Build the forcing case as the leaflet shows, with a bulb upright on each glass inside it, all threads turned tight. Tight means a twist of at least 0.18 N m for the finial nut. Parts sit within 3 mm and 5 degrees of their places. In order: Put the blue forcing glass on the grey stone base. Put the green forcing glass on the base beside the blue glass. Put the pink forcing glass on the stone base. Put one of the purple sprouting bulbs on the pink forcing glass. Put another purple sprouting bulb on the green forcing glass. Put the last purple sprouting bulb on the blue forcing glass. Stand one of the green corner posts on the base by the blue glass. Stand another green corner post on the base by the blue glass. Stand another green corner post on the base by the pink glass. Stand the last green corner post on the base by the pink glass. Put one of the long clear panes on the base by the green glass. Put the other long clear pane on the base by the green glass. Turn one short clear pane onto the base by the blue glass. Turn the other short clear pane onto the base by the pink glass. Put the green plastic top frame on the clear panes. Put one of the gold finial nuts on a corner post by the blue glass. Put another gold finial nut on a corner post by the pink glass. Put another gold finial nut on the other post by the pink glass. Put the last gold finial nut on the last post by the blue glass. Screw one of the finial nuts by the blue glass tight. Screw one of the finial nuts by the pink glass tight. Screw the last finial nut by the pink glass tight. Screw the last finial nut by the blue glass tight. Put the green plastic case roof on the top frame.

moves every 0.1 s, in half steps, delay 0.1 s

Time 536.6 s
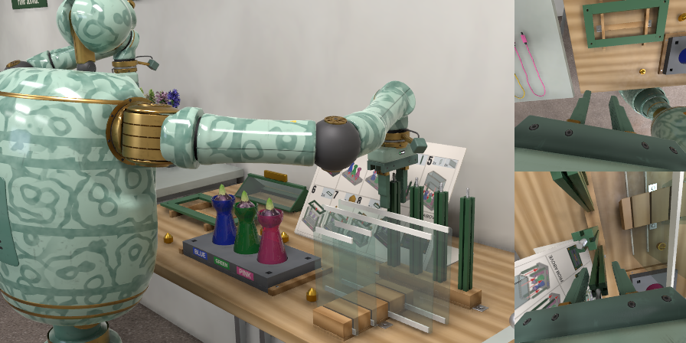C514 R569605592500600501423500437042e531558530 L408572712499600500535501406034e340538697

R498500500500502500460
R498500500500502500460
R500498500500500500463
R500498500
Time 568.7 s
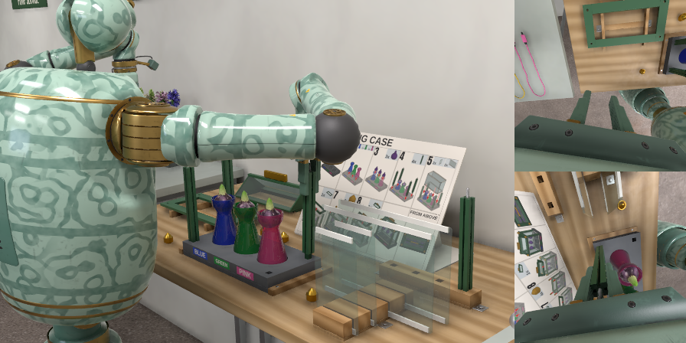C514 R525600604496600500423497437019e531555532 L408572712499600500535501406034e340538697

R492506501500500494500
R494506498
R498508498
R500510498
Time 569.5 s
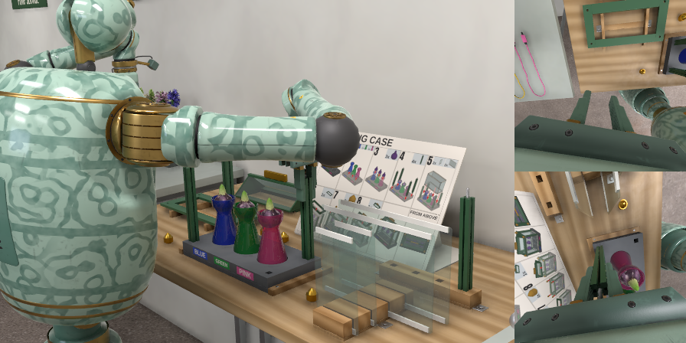C514 R523603604500600500422500437019e531556533 L408572712499600501535501406034e340538697

hold
R500498500500500500500
hold
hold
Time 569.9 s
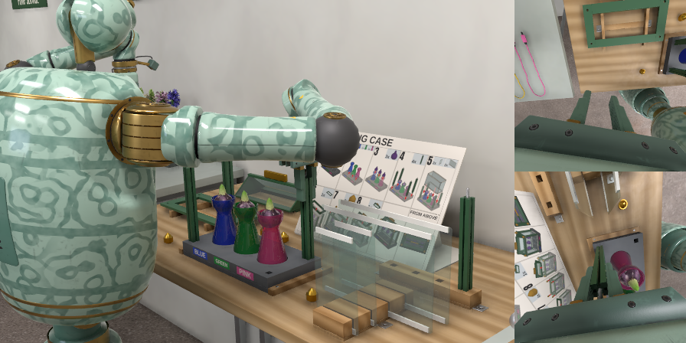C514 R523603604500600500422500437019e531556533 L408572712499600500535501406034e340538697

hold
hold
R500500498500500500518
hold
hold
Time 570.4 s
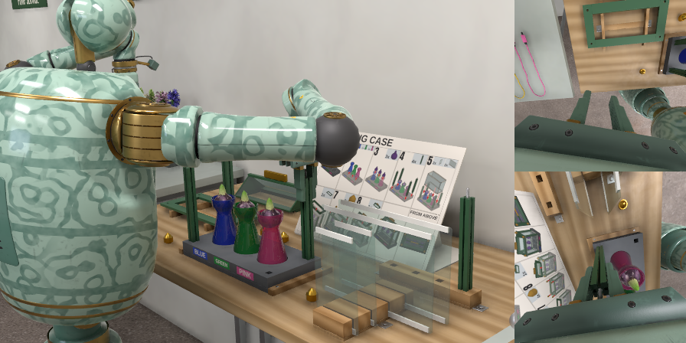C514 R523603604500600500422500437036e531556533 L408572712499600500535501406034e340538697

hold
R498486500
R498462500
R498434500
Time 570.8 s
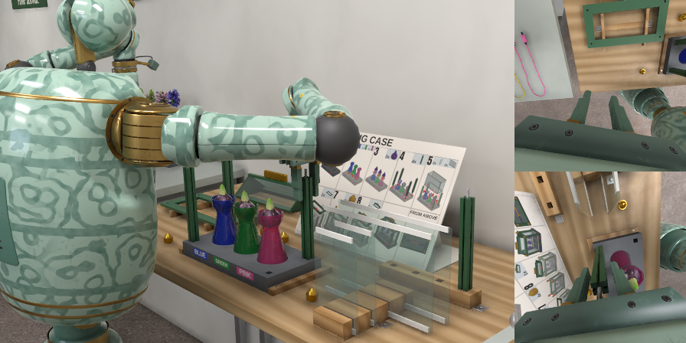C514 R523601604500600499422499437037e531556533 L408572712499600500535501406034e340538697

R500414498
R508414493
R521428486
R542448473500500500504
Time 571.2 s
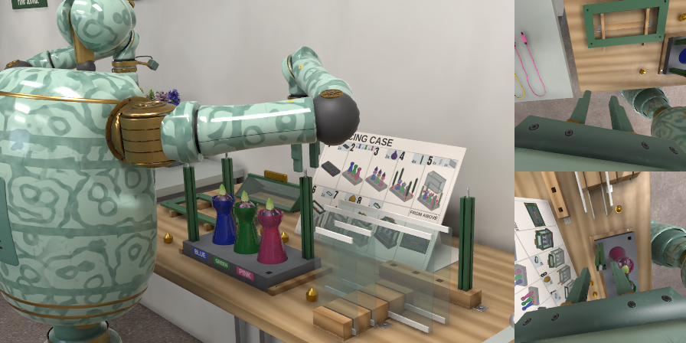C514 R524584604500600500423500437037e531547533 L408572712499600500535501406034e340538697

R567462457
R584472445
R592482441
R594490440
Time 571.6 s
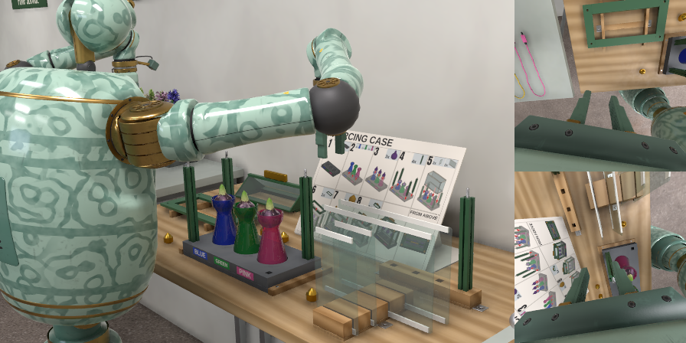C514 R539577594499600500423500437041e530541526 L408572712499600500535501406034e340538697

R596494440
R594498440
R594500440
R596500440
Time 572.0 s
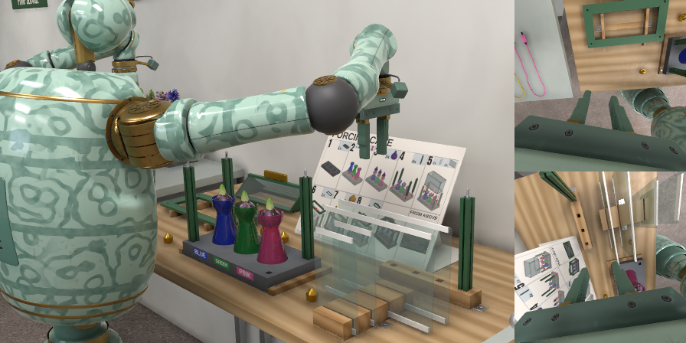C514 R559575581499600501423500437041e528539519 L408572712499600500535501406034e340538697

R597502438
R596504440
R596508440
R592516443498500500500
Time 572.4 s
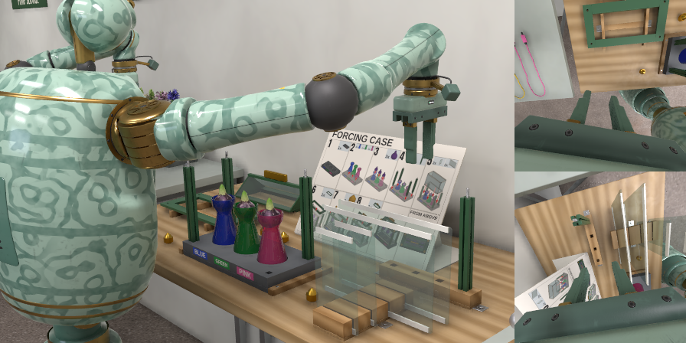C514 R579576568499600501423500437041e528538519 L408572712499600501535501406034e340538697

R588526447
R571532458
R544534472
R521528486
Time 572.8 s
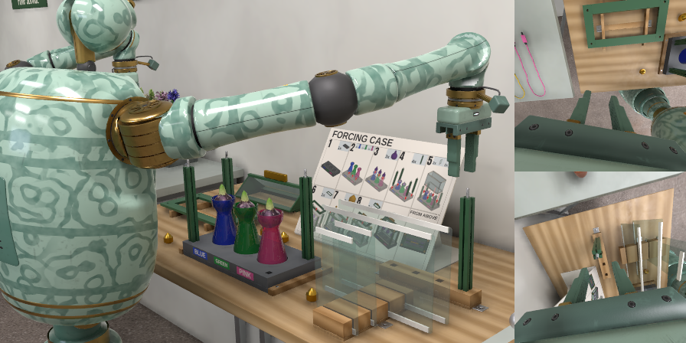C514 R595582558497600501422499437041e530538531 L408572712499600501535501406034e340538697

R508516495
R502504500500500498500
hold
hold
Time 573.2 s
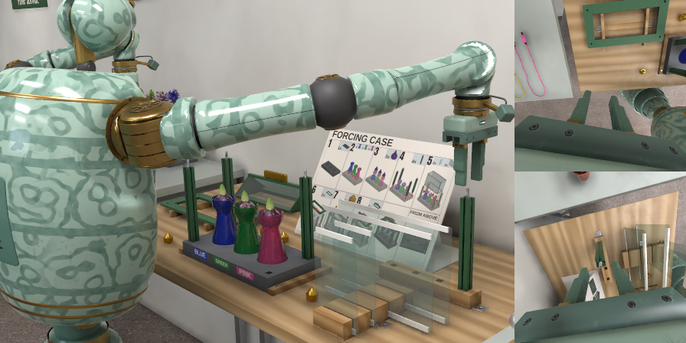C514 R597585557498600501423499437041e530540533 L408572712499600501535501406034e340538697

R498514500500500498500
R498530500
R498546498502502498500
R500554500
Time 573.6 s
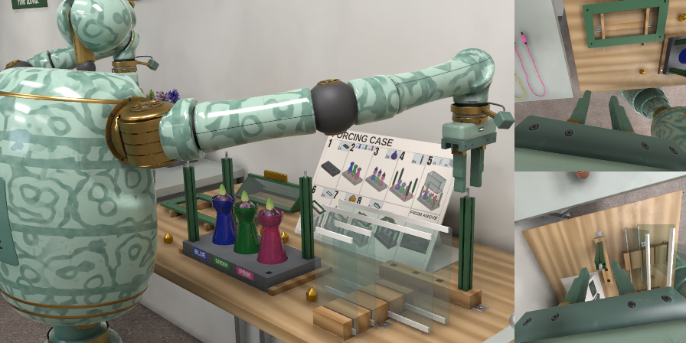C514 R597589558499600501422500437041e530542531 L408572712499600500535501406034e340538697

R500560498
R500560500
R498548500
R498532500
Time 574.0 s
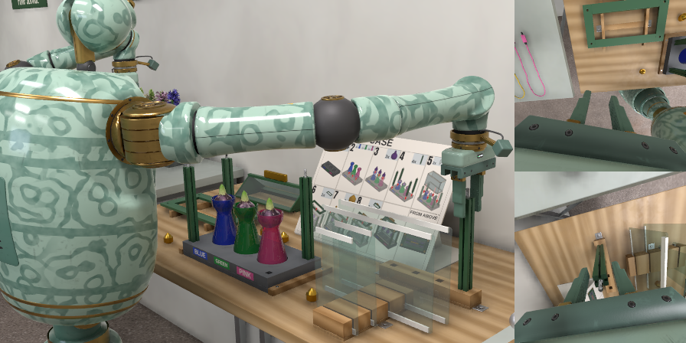C514 R597602558500600501422501437041e531548528 L408572712499600500535501406034e340538697

R500516498
hold
hold
R498498500500500500460
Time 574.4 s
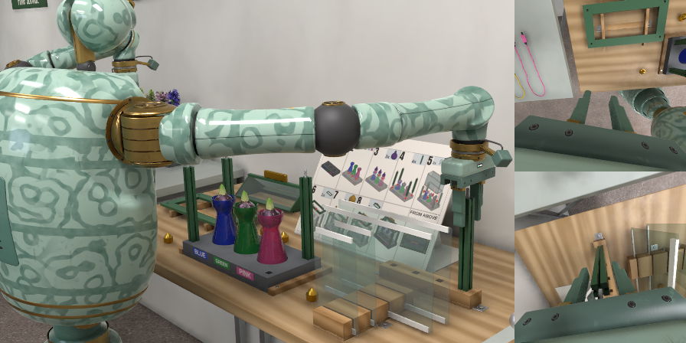C514 R597605557500600501422501437041e531551528 L408572712499600500535501406034e340538697

R498498500500500500460
R500498498500500500463
hold
R500496500
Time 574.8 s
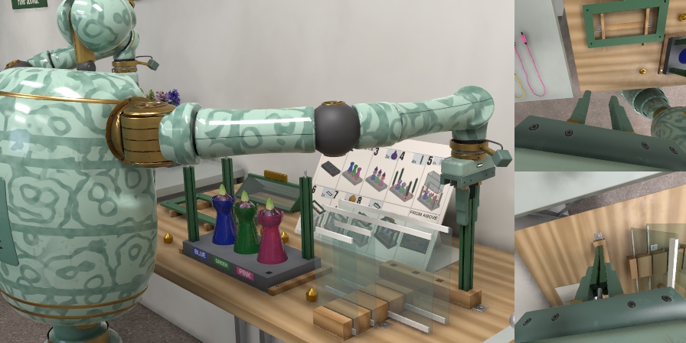C514 R597605557500600501422501437019e531551528 L408572712499600500535501406034e340538697

R498480500
R498464500
R500460500
R500466500
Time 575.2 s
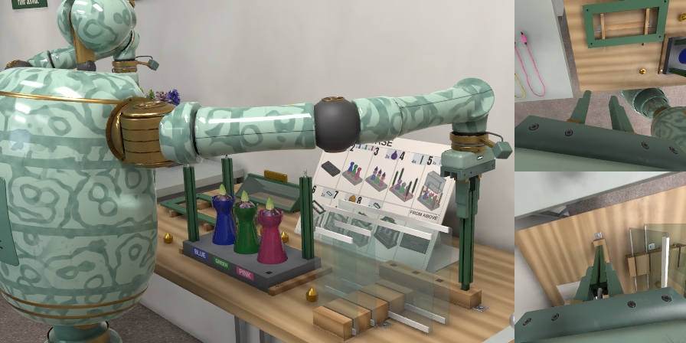C514 R597600557500600501422501437019e531549528 L408572712499600500535501406034e340538697

R500480500
hold
hold
R498470500
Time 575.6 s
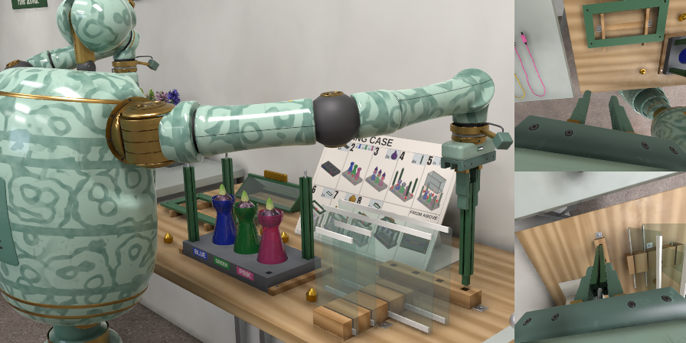C514 R597597557500600502422501437019e531547528 L408572712499600500535501406034e340538697

R496440500
R490414501
R482400503
R472392506
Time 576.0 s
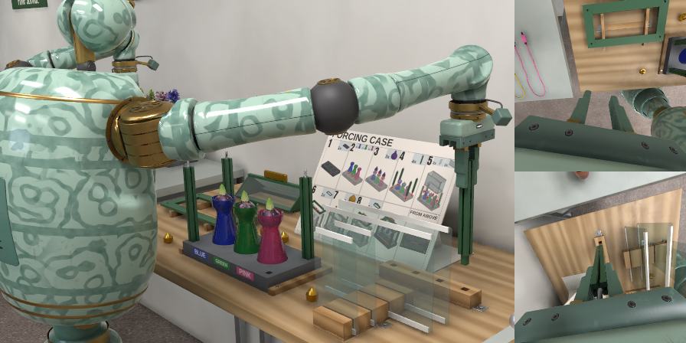C514 R596583558500600502422501437019e530541529 L408572712499600500535501406034e340538697

R461396511
R445402514
R431412517502500502500
R415428521
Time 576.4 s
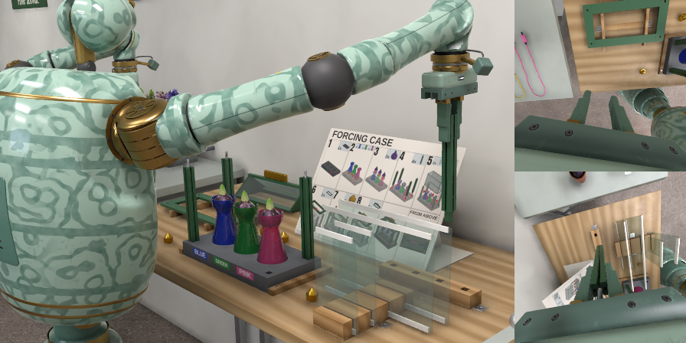C514 R586562561500600502422502437019e527530525 L408572712499600500535501406034e340538697

R406442523502500502500
R396458526
R392474527504500502500e484496453
R390484529
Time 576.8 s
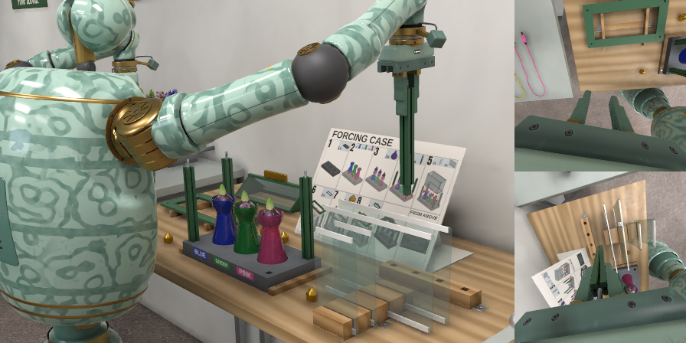C514 R566551566501600503422502437019e524526515 L408572712499600500535501406034e340538697

R390490529502498502500
R388490529502498502500
R386492529
R390496529502500502500
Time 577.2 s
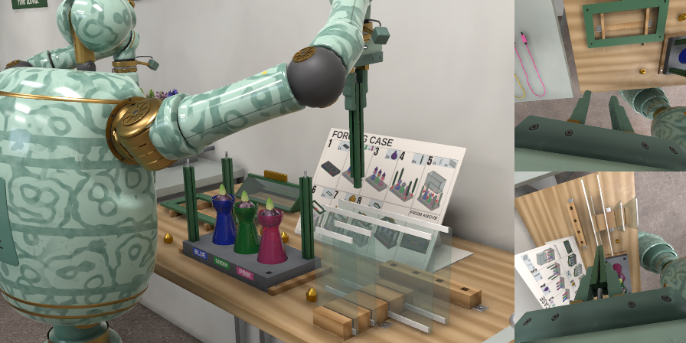C514 R543548572501600505423504437019e522526508 L408572712499600500535501406034e340538697

R390502529504500502500
R392516529
R396532526
R404554524502500502500
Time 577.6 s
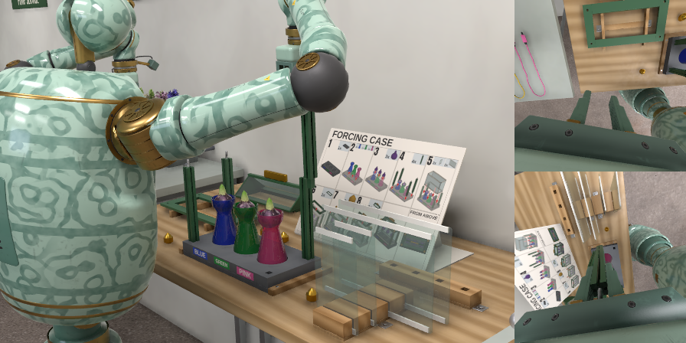C514 R520550578501600506423505437019e523529510 L408572712499600500535501406034e340538697

R416572523
R435588517502500504500
R451598512
R462606507
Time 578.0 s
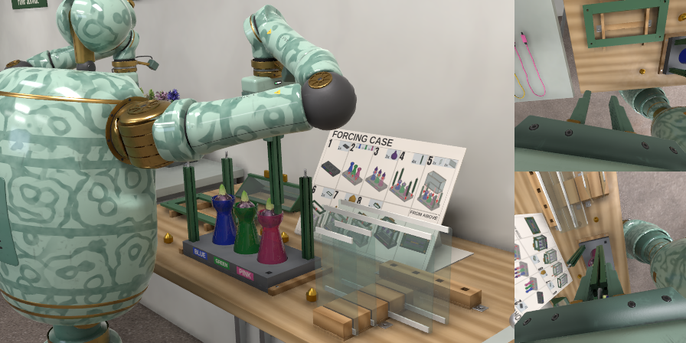C514 R505567582501600507422505437019e527537515 L408572712499600500535501406034e340538697

R474606506
R484600503
R492582501
R496558498502500500500
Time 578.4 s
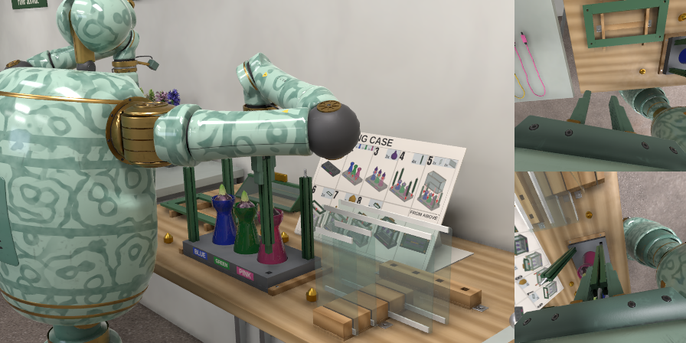C514 R500589583501600507422505437019e528549515 L408572712499600500535501406034e340538697

R496538498
R498518500
hold
hold
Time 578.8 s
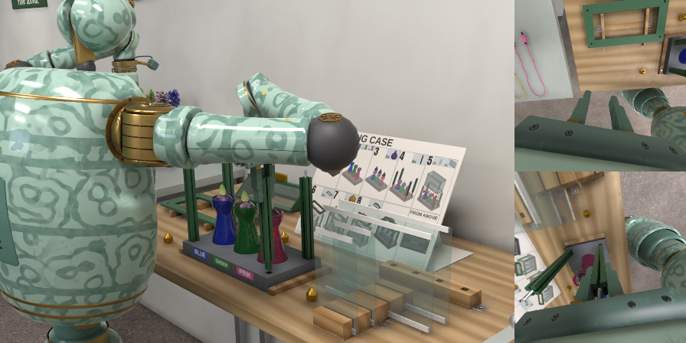C514 R500596583501600508422506437019e528554514 L408572712499600500535501406034e340538697

hold
R500500498
R500506498
R500510498
R500510498
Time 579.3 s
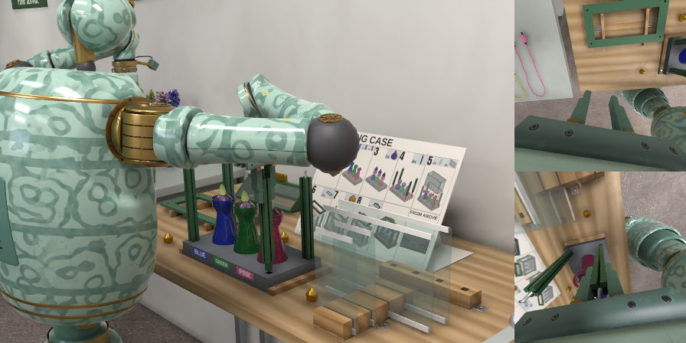C514 R500597583501600508422506437019e528554513 L408572712499600500535501406034e340538697

R500506498
R500502496
R497500492
R497498490
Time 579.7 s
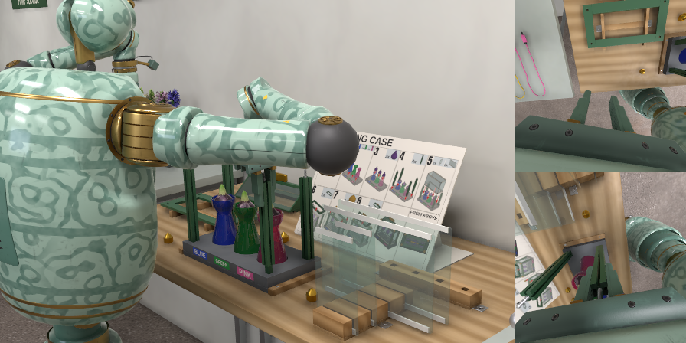C514 R500598583501600508422506437019e527555512 L408572712499600500535501406034e340538697

R499500490
hold
R500504496494500500500
R498506500492500501500
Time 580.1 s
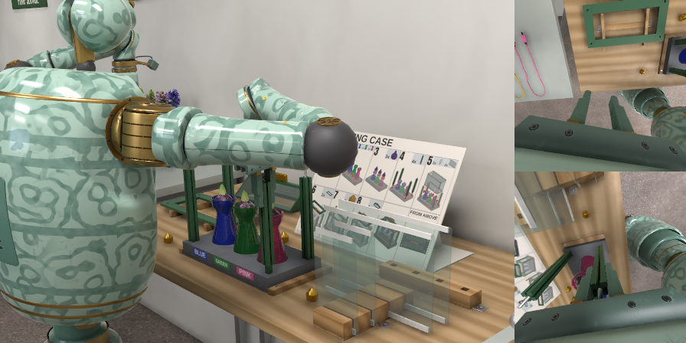C514 R500598582501600509422507437019e527555510 L408572712499600500535501406034e340538697

R498508504490500501500
R500508504
R500508504492500501500
R498506506492500501500
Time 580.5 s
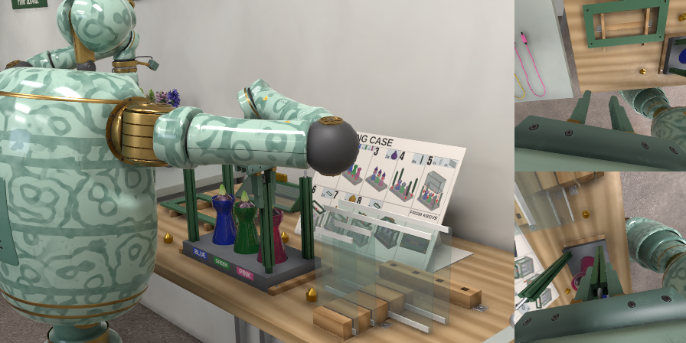C514 R501600583501600506422505437019e528555513 L408572712499600500535501406034e340538697

R498506506492500501500
R500506506
R500506506494500502500
R500506506494500500500
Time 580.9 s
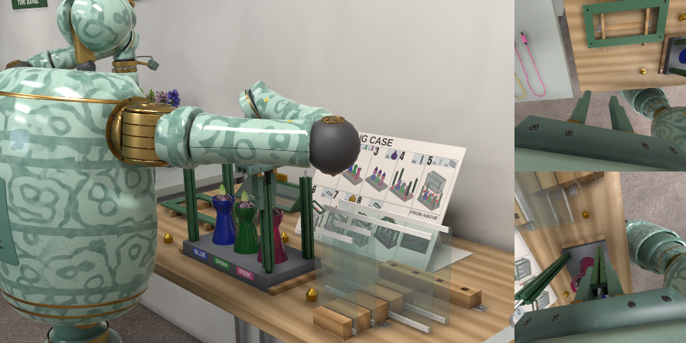C514 R501601585501600502422502437019e529555517 L408572712499600500535501406034e340538697

R498508506496500500500
R498510502
R500508500
R500506498
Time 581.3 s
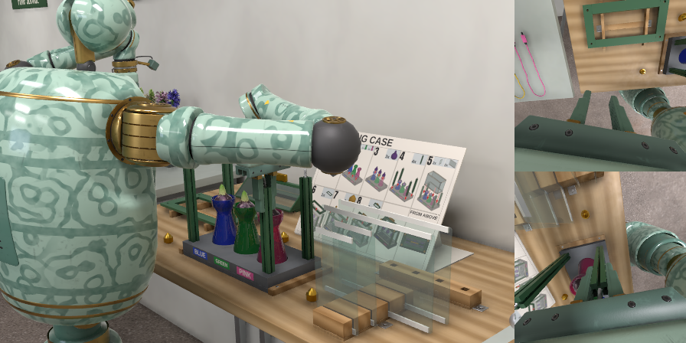C514 R501603586501600500422500437019e529556520 L408572712499600500535501406034e340538697

hold
hold
R500502500500500500518
hold
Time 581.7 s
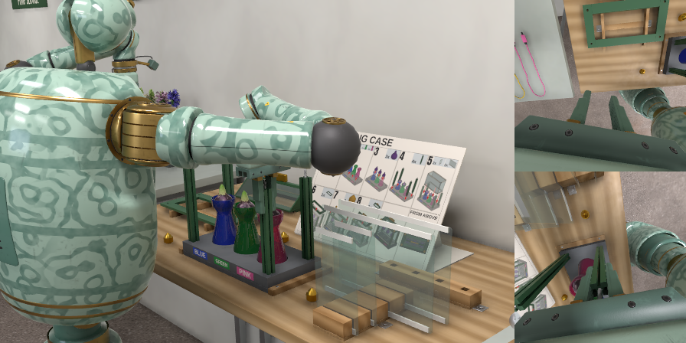C514 R501603586501600500422500437019e529556520 L408572712499600500535501406034e340538697

hold
hold
R498492498
R498468498
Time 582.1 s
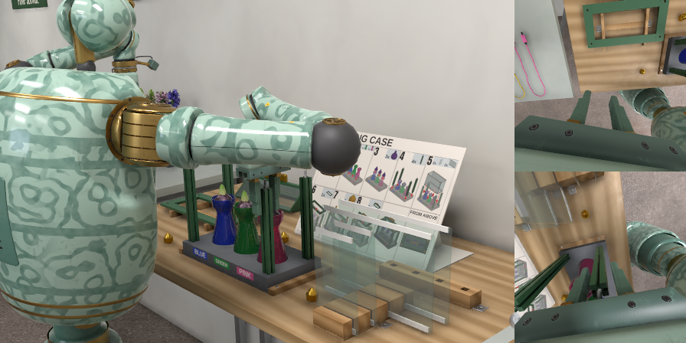C514 R501604586501600500422500437037e529557520 L408572712499600500535501406034e340538697

R500440500
R500420500
R504416498
R515430491
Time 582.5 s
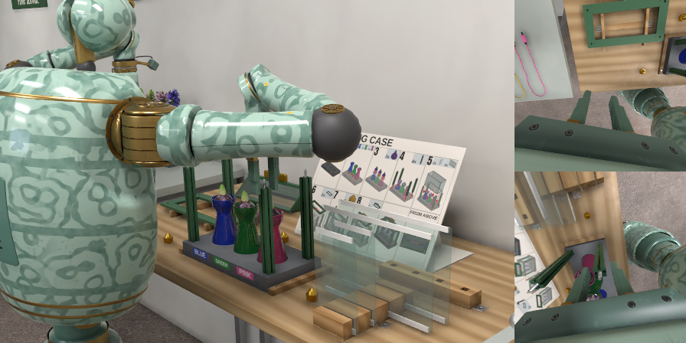C514 R501590586501600500422501437037e530551521 L408572712499600500535501406034e340538697

R533450481500500502488
R560470467
R583484457
R596496450
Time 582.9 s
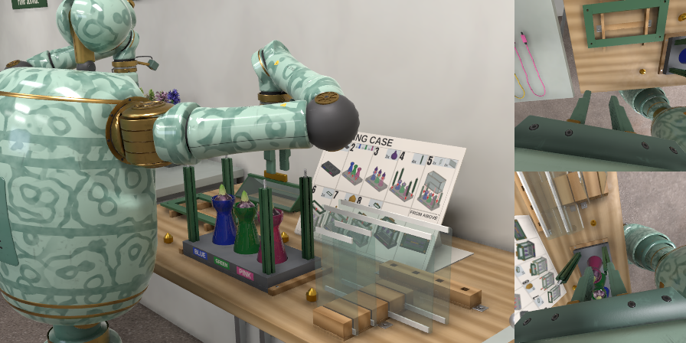C514 R510581581499600501422500437025e528545515 L408572712499600500535501406034e340538697

R598502448
R600508448
R600512448
R600514448
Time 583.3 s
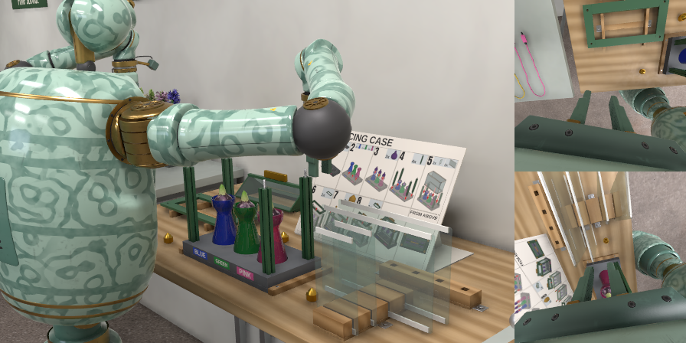C514 R531581570498600501422499437025e523545501 L408572712499600500535501406034e340538697

R598518448
R598522448
R598528450
R591536453
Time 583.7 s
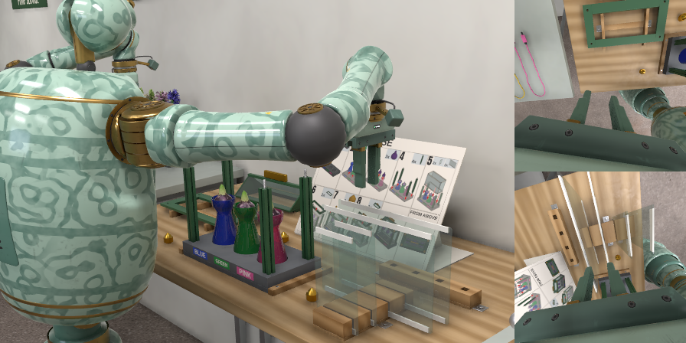C514 R552585559498600501422499437025e520547496 L408572712499600500535501406034e340538697

R575542460
R550544474
R525538486
R510522495
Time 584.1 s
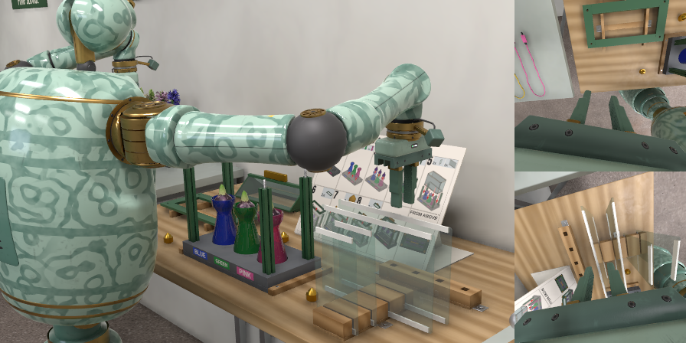C514 R566594552498600501422499437025e520549496 L408572712499600501535501406034e340538697

hold
hold
hold
hold
R500514498
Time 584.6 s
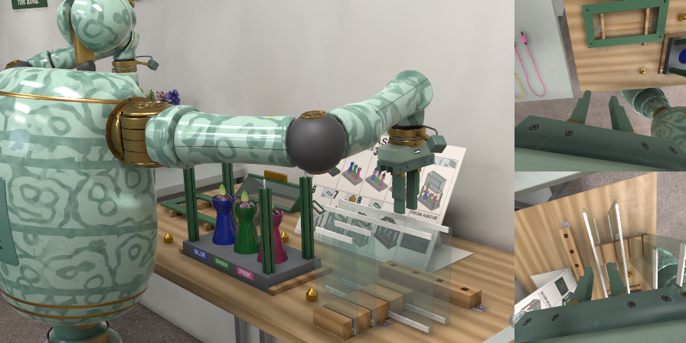C514 R566595552499600501422500437025e520550496 L408572712499600500535501406034e340538697

R500528496498500498500
R500542496
R500552498
R498558500e500510500
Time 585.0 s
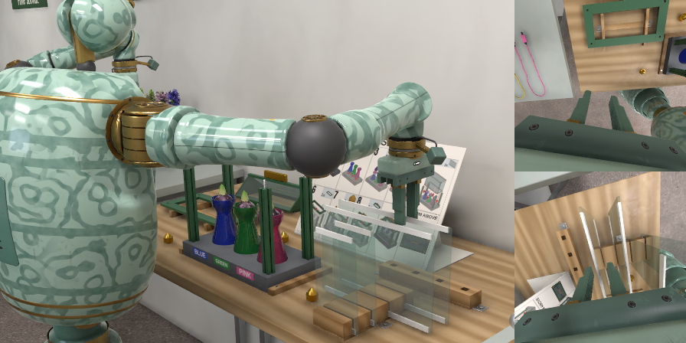C514 R567603551500600500422500437025e520551496 L408572712499600500535501406034e340538697

R498554500e500506500
R498542500
R500528500
R500514500
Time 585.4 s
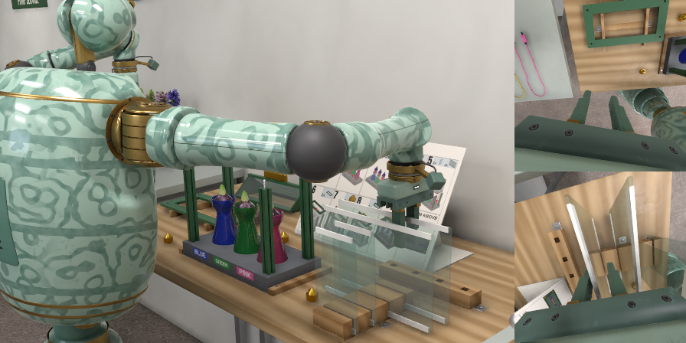C514 R567613551500600500422500437025e520553496 L408572712499600500535501406034e340538697

hold
hold
R498498498500500500474
hold
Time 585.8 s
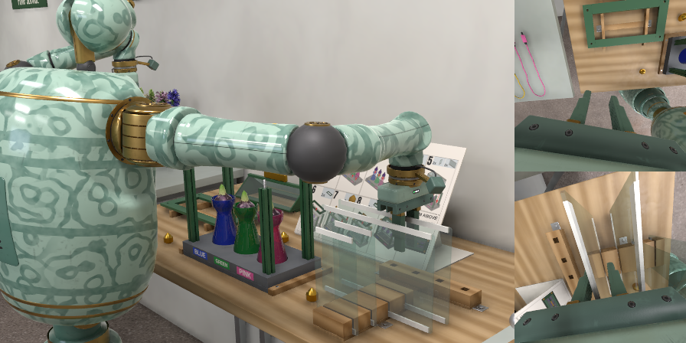C514 R567614551500600500422500437023e520553496 L408572712499600501535501406034e340538697

hold
hold
R500496500
R500476500
R500456500
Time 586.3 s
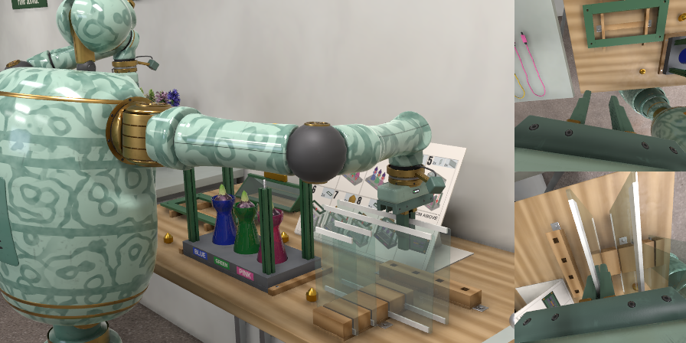C514 R567614551500600500422500437002e520553496 L408572712499600500535501406034e340538697

R498452500
R498456500
R500474500
hold
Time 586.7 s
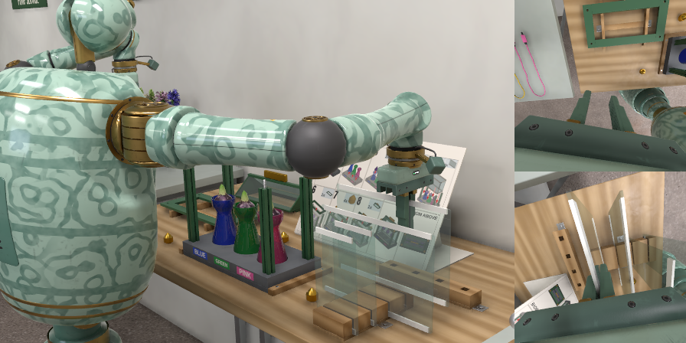C514 R566605551500600500422500437002e520551496 L408572712499600501535501406034e340538697

hold
hold
R498472500
R498442500
R496416502
